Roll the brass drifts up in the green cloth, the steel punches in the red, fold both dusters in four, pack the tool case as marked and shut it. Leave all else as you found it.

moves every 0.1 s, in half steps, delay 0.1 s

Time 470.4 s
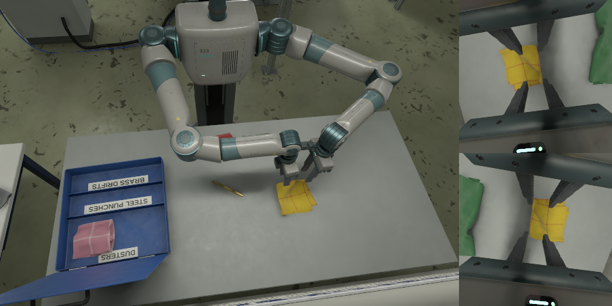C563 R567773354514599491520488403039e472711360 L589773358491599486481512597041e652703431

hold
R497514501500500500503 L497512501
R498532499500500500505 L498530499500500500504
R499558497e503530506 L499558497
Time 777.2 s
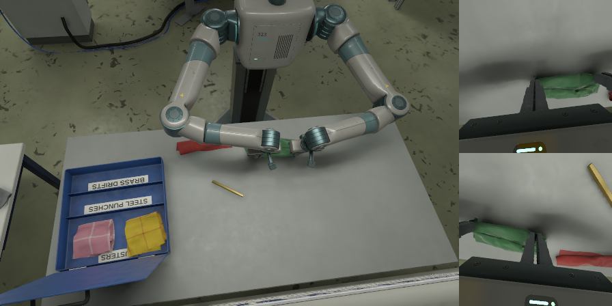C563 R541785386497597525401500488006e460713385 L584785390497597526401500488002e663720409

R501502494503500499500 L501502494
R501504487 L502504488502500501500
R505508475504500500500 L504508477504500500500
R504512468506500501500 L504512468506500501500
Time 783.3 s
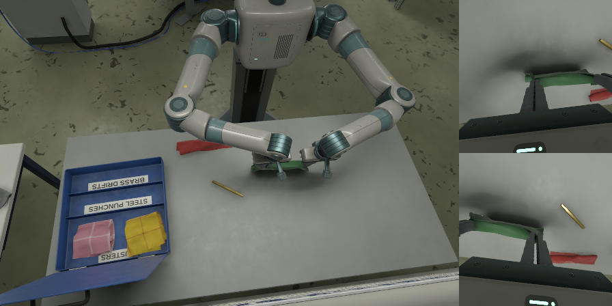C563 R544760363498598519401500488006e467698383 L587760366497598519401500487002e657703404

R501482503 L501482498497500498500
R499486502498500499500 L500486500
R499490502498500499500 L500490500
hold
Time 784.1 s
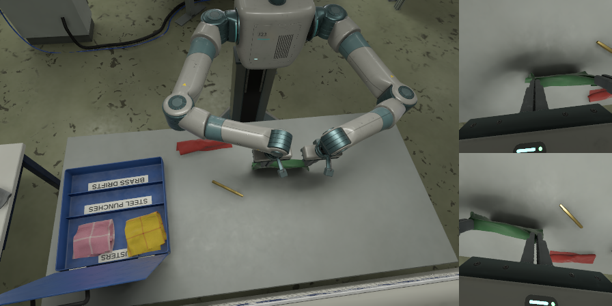C563 R544757363498598518401501488006e466696383 L587757365498598518401500487002e657702404

hold
R502498501
R502502497 L502502497
R504506489 L504506489
R505512478502500501500 L505514478502500501500
R508518470 L509518468
R509522464504500500500 L509522464504500500500
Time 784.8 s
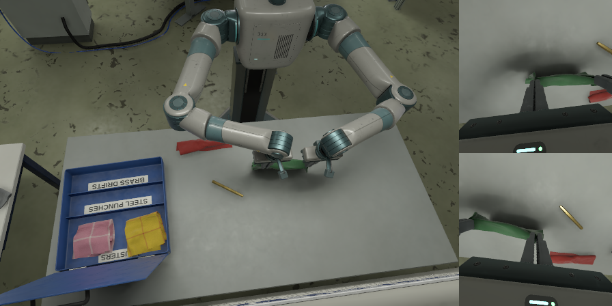C563 R545758361498598518401500488006e468697382 L588759363498598518401500487002e655703403

R510524462 L510524462e473504487
R510526462504500500500e536512493 L509526464
R509528464e538514494 L509526464502500501500
R508528465502500501500 L511528465502500501500
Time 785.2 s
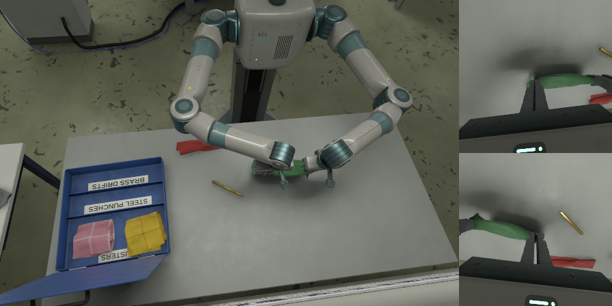C563 R546763355498598521401501488006e473699381 L589763357498598520401500488002e652703402

R510530466502500501500 L510530466503500502500
R509534468503500502500 L510534466
R509534468 L509534468503500499500
R508536470504500500500 L509534468503500499500
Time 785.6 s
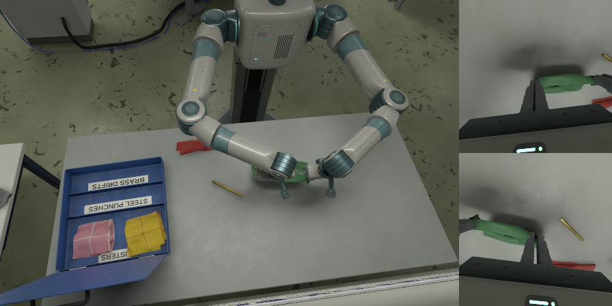C563 R547767349498597523401500488006e478702381 L591768352497597522401500488002e649706401

R508536470 L508534470503500499500
R508536470503500499500 L507536472504500500500
R507536472503500499500 L508536473
R507536474 L507536474
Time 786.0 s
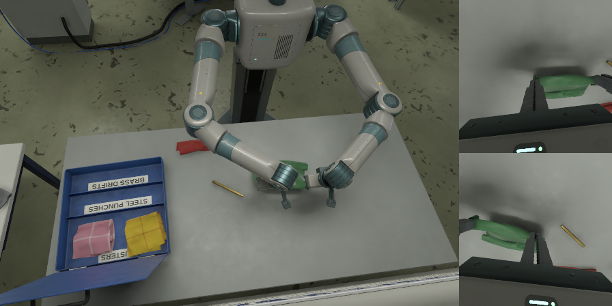C563 R549773344498597525401501488006e484705380 L592773347497597525401500488002e644708399

R506536476502500501500 L509534475503500499500
R507534479502500501500 L508534477
R508534482503500502500 L506536481503500499500
R506536481 L508536482
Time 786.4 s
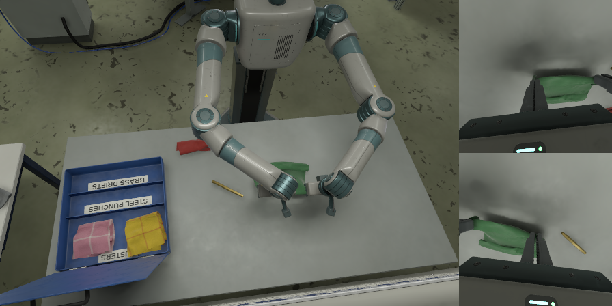C563 R550779340497596527401501488006e489709380 L593779342497596527401500488002e639711398

R508536482 L507536483502500501500
R505536482502500501500 L507536483502500501500
R504536484503500499500 L507536483
R502534488 L503534486
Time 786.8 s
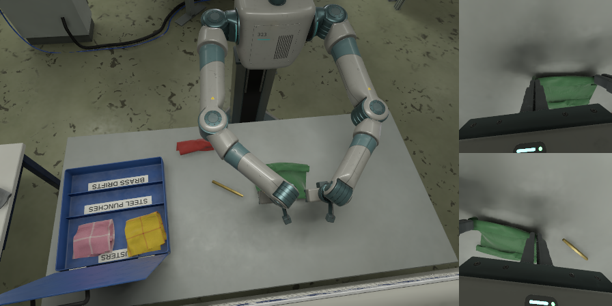C563 R551784337497596528401500488006e496712381 L594785339496596528401500488002e634714397

R503532490 L503532490
R502530492 L502530492
R501528494 L501528494
R500524496 L500522496
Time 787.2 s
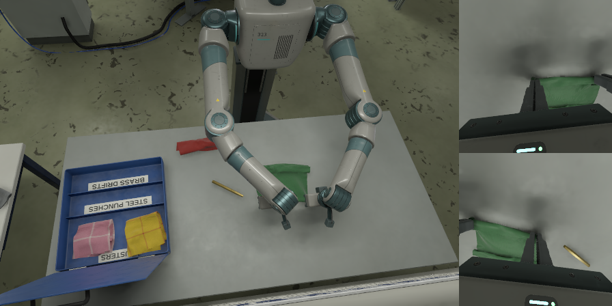C563 R551790335497595530401501488006e500715381 L595790337496596529401500488002e630716397

R501518498 L501518498
hold
R499504502 L499504502500500500500
hold
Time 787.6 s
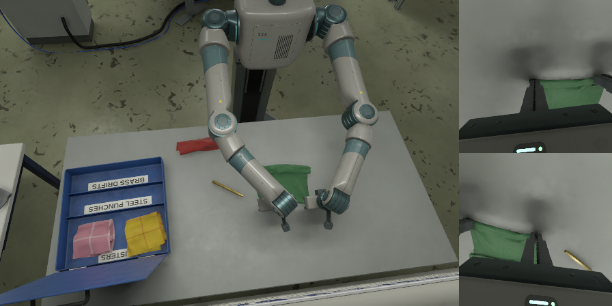C563 R552793334497595530401501488006e502716382 L595793336496596528401500488002e628717397

hold
hold
hold
R499496502500500500508
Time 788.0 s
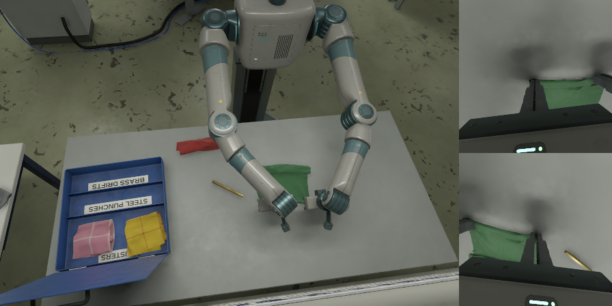C563 R551793334497596529401501488006e502716382 L595793336496596529401500488002e628717396

R500494500500500500516
R499484497497500501500
R501474494496500500504
R497462494494498499500e493474496
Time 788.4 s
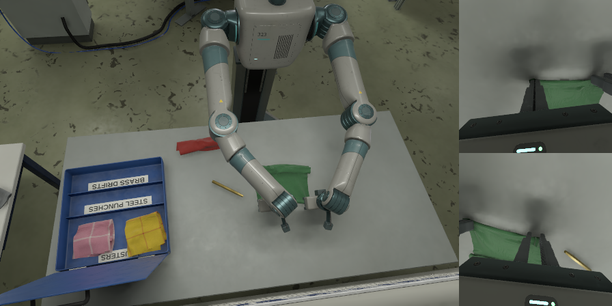C563 R552792333497596529401500488027e502715381 L595793336496596529401500488002e627717396

R491456495492496498500
R471454502489484496500
R453456515485472494505
R436460524483462493500
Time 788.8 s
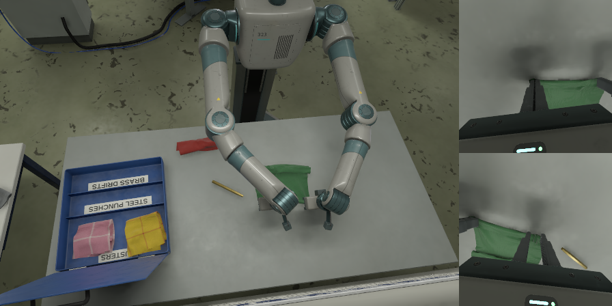C563 R550786332497597524401501484032e493710380 L595793336496596529401500488002e628717396

R426462530483456493503
R423464531483454490500
R422466532483454490503
R422466532483454490500e384476520
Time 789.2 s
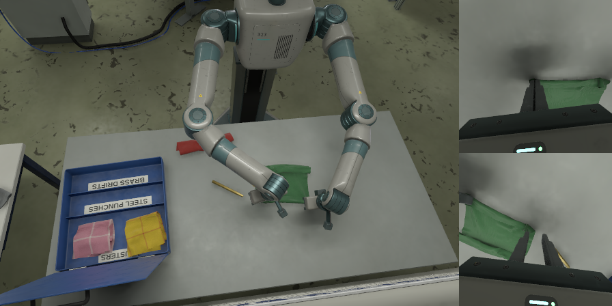C563 R539781336497599514407502463037e473707382 L595793336496596529401500488002e628717396

R423466531483454493500
R423468531483454493500
R427474532485452494500
R428488535490452494500
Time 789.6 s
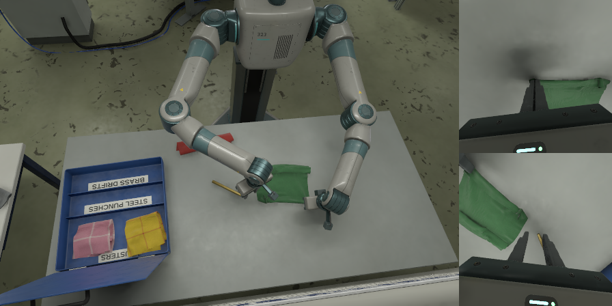C563 R527776340499600504419501441037e455703386 L595793336496596529401500488002e627717396

R429500536495450497503
R429512536498450499500
R432518535500450500500
R441518531500458500500
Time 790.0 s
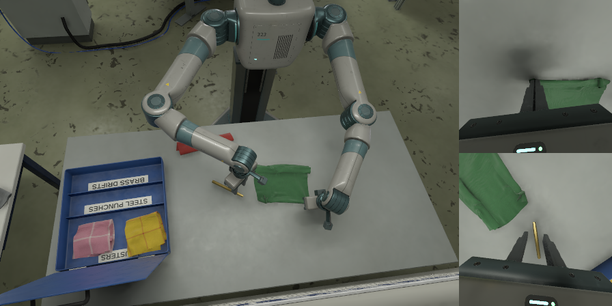C563 R516776345500600500437500422040e443704392 L594793336496596529401500488002e627717396

R453516527500466500500
hold
R487504511
R497500505
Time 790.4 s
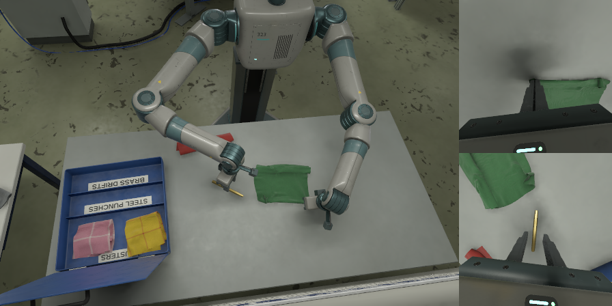C563 R509779349501600500452500412040e437705395 L594793336496596529401500488002e627717396

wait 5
R503498502
hold
hold
R503510502500498500497
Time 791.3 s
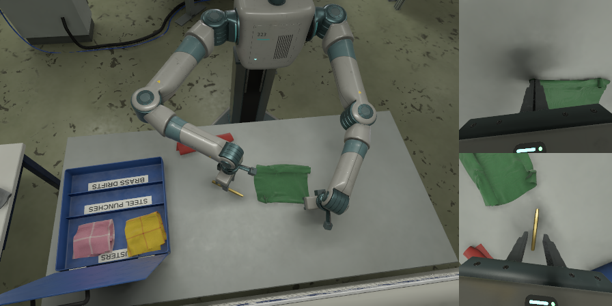C563 R509779349500600500452500412040e437705395 L594793336496596529401500488002e627717396

R503524504500498500491
R502544505500496500500
R501558507500496500497
R501562507500496500500e508526498
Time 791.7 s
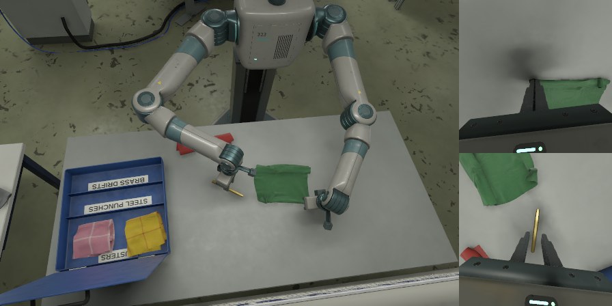C563 R509784350500600500454500411028e437708395 L594793336496596529401500488002e627717396

R502558505500496500500e507528499
R501548503e507524499
R501540503e507524499
R501532503e508518498
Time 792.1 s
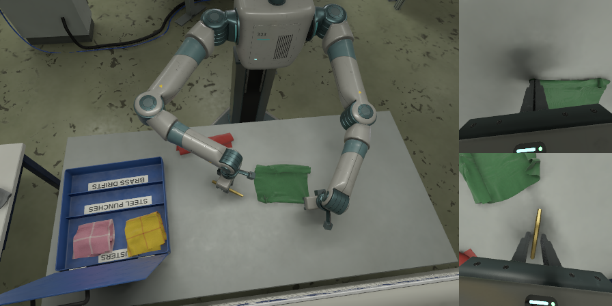C563 R509792350500600500455500411028e438712395 L594793336496596529401500488002e627717396

R503524504500500500497
hold
hold
hold
